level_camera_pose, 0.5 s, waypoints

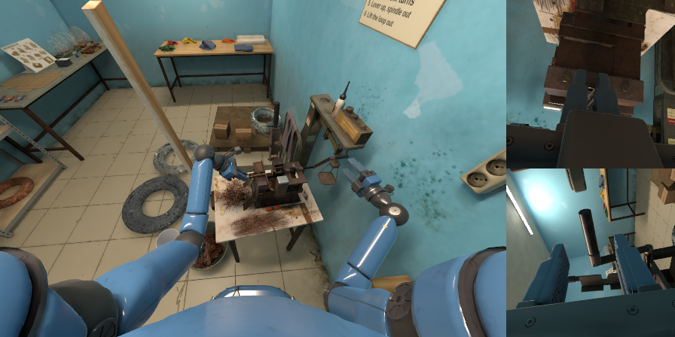R 392 535 455, -28 5 96, 1 100 -5, 50. L -40 632 475, 63 77 11, -17 0 99, 12. Base. Head 0 50. Camera 907, 0 77 64, 100 0 0
R598634364472505596501600495050 L490658369563577511483500599012 B500500500 E500500

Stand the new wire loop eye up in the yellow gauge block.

R596634363 L490656368565576511483500599006
